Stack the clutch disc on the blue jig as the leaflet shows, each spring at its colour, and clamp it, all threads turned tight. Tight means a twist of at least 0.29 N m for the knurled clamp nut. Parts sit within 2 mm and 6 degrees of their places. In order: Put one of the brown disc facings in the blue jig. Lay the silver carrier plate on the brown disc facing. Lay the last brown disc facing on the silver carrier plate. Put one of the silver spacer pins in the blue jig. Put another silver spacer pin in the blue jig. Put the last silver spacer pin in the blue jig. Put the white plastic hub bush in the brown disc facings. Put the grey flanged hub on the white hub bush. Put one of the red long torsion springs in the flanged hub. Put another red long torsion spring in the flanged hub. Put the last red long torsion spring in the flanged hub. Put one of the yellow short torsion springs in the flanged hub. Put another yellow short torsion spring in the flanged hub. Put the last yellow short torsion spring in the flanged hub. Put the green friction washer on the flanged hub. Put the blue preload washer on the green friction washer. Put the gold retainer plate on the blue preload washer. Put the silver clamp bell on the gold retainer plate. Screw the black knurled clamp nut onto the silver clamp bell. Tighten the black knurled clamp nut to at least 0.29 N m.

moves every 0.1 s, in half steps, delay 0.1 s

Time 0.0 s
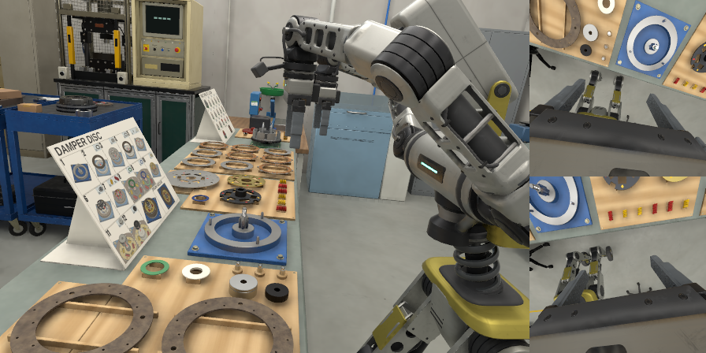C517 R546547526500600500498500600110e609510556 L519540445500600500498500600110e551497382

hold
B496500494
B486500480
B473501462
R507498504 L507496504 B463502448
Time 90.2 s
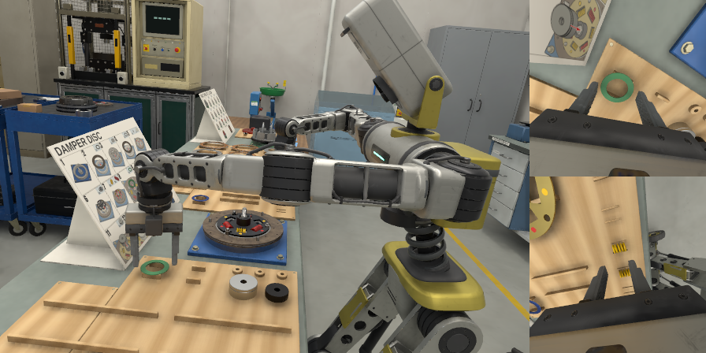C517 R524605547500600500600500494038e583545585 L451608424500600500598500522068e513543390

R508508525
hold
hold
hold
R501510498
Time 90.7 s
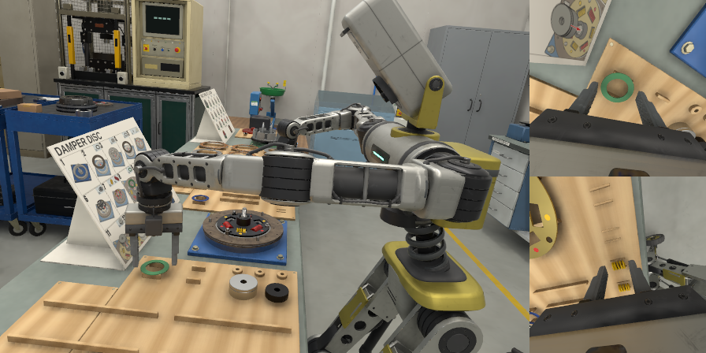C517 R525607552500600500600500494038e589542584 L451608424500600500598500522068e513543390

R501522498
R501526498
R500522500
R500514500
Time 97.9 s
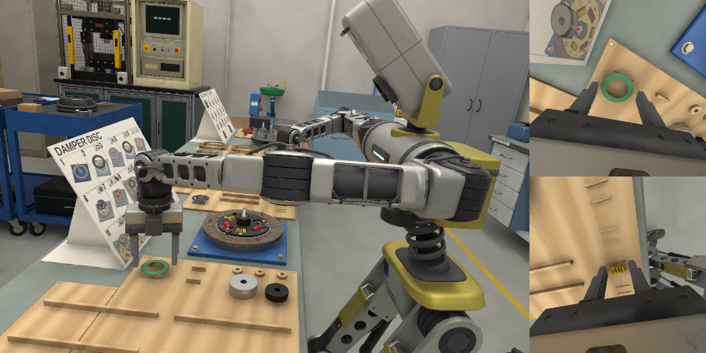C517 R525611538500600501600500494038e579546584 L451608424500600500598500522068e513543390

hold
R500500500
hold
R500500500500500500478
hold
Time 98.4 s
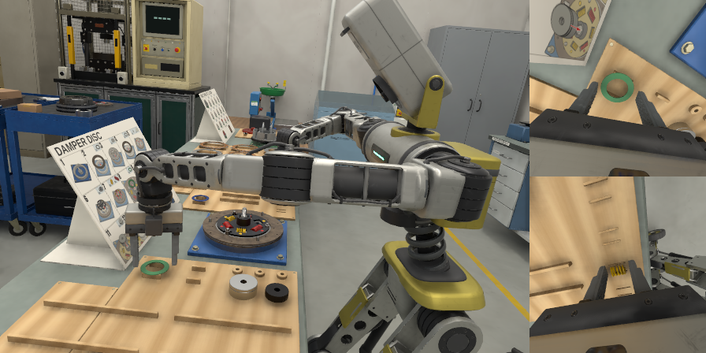C517 R525612538500600500600500494038e578546584 L451608424500600500598500522068e513543390

hold
hold
R500498500
R500478500
R498460493500504500500
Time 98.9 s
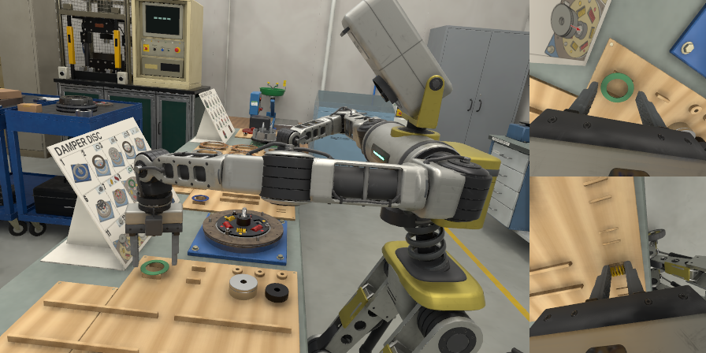C517 R525612538500600500600500494025e578546584 L451608424500600500598500522068e513543390

R486460457499522502500
R474472419498542499500
R466478400498552499500
R464478396500554500500e377524458
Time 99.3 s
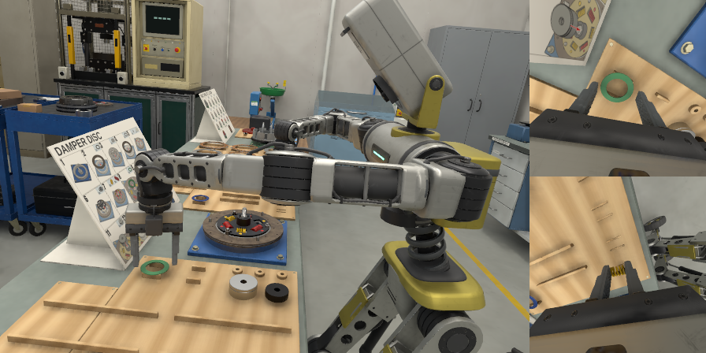C517 R521604526500600500596500473025e569549583 L451608424500600500598500522068e513543390

R467478395500554500500e380510448
R467478395500552500500e384510433
R465478394500552500500e392510424
R467480392499554502500e402504417
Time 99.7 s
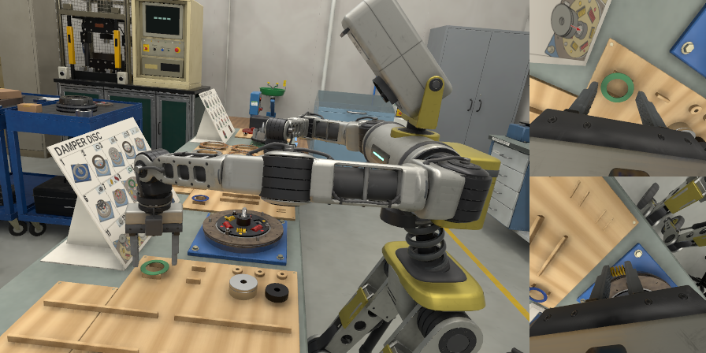C517 R513599504501600500579500438025e543552572 L451608424500600500598500522068e513543390

R467480395499554502500
R469484405499550502500
R480508437499536502500
R492532472500522500500
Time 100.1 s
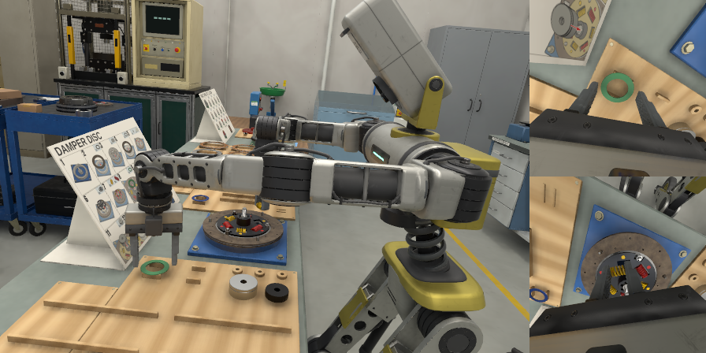C517 R506596482500600500550500414025e524553553 L451608424500600500598500522068e513543390

R498528493
hold
R500500500499500502500
R502500501
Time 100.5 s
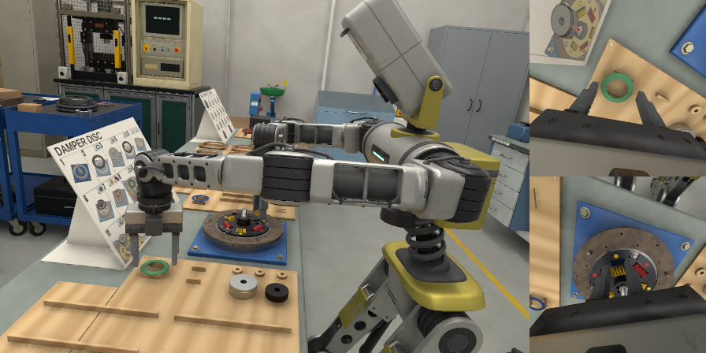C517 R506600480500600500544500410025e522555550 L451608424500600500598500522068e513543390

hold
hold
R500510500 L497504500
R503520500 L497508500
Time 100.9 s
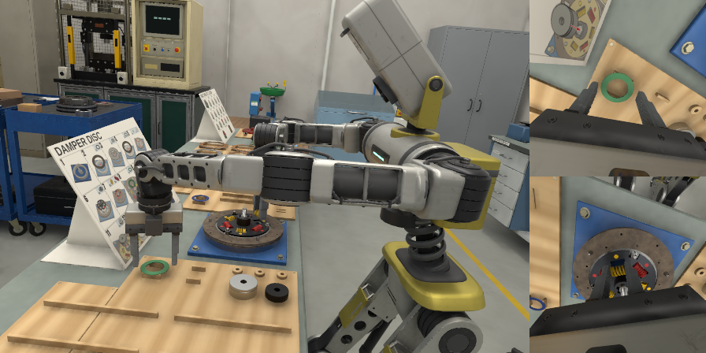C517 R506600480500600500544500410025e522555550 L451608424500600500598500522068e513543390

R500520500 L499512502
R500516500 L500512500
R500510500
L500502500
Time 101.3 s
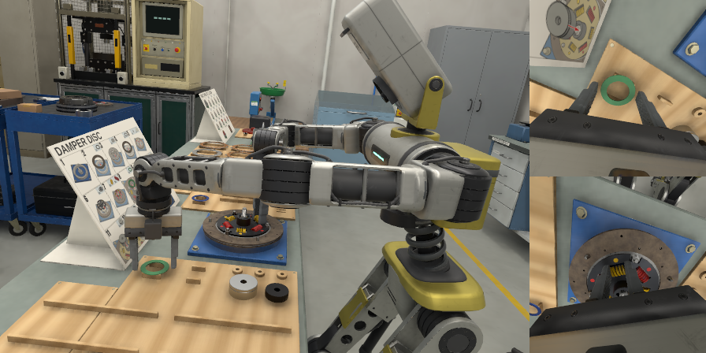C517 R506604480500600500544500410025e523557550 L451610424500600500598500522068e513545391

hold
hold
R500500500500500500510 L500500500500502500482
R500500500500500500504
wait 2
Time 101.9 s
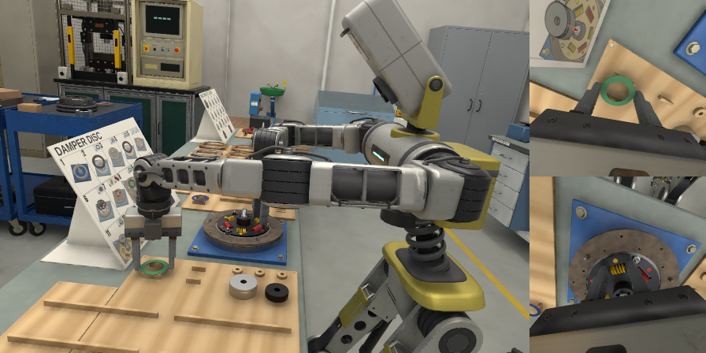C517 R506604480500600500544500410029e523557550 L451610424500600500598500521059e513545391

R500492500 L500492500
R500476500 L500478500
R483464517500492500535 L516468518
R455464548501476498500 L543466551
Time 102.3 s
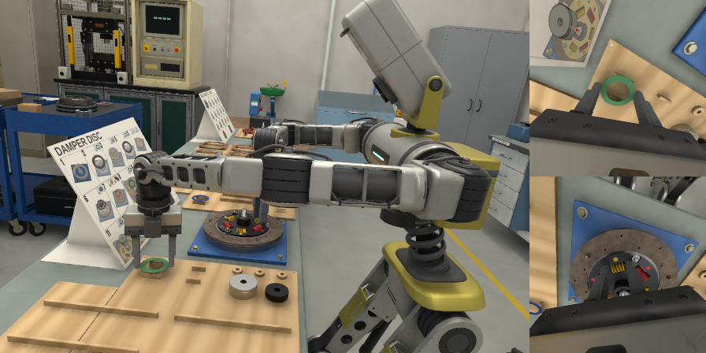C517 R506602480500600500544500410029e522556550 L450608424500600500598500521059e513544390

R432478571500466500500 L564468576e506462489
R421500580500464500500 L572470582e504462501
R419516583500464500500 L574470584e504466511
R420522582500462500500 L574470584
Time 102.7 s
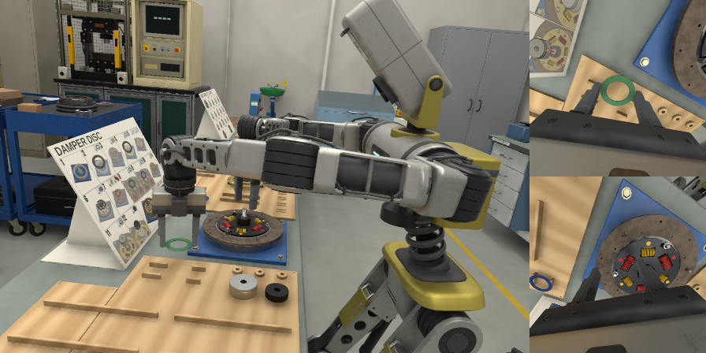C517 R493598494500600500563500422064e527553557 L463601438500600500598500521059e514537389

R420524582500462500500 L574468584
R419524583502464501500 L574468584
R420526582502464501500 L572472582
R420526582500462503500 L572474585e505476548
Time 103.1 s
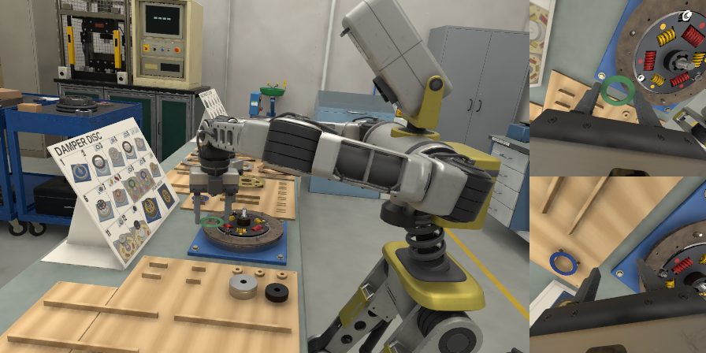C517 R475602512501600500581499442064e529554559 L479595456500600500598500521059e514531394

R426522574500462503500 L567484579e507476552
R439520561502462501500 L558496565e504490545
R457514540500470500500 L538504542
R479508516 L516502518
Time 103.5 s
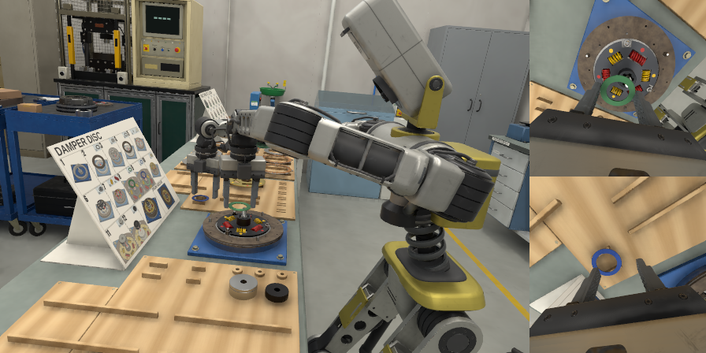C517 R460607528501600500594499467064e526554556 L493591473500600500598500521059e515527405

R496502502502496501500
hold
hold
hold
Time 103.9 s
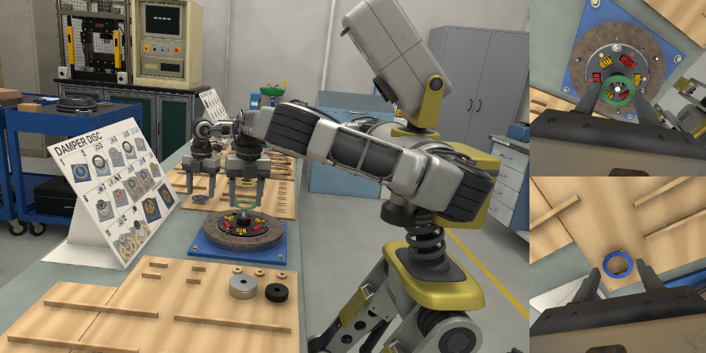C517 R458608530500600500596500473064e525554555 L495591475500600500598500521059e516527407

R500510500 L500514500
R501518498 L500528500
R500516497 L499536502
L499534502
